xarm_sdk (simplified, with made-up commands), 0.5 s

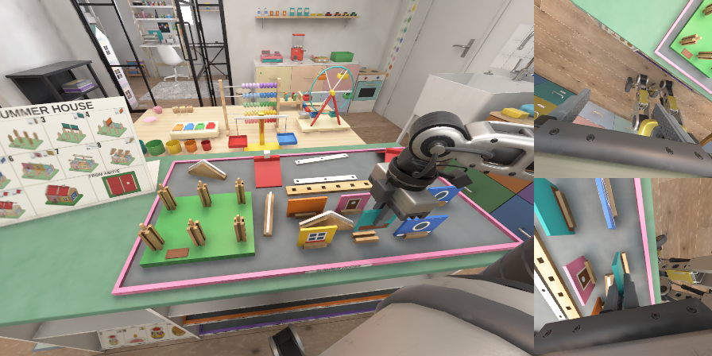R 229 -368 97, 0 0 -100, -95 32 0, 5. L 243 323 318, 0 0 -100, 0 -100 0, 110. Base. Head -25 42. Camera 116 -35 440, 67 -32 -67, -42 -91 0
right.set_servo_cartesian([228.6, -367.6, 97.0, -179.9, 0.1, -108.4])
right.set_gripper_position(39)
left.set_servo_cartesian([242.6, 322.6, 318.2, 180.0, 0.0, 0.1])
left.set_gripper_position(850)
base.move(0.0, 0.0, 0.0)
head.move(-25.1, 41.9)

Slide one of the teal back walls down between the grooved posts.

right.set_servo_cartesian([228.8, -366.6, 114.2, -180.1, 0.1, -108.4])
right.set_gripper_position(0)
left.set_servo_cartesian([242.6, 322.5, 318.3, 180.0, 0.0, 0.1])
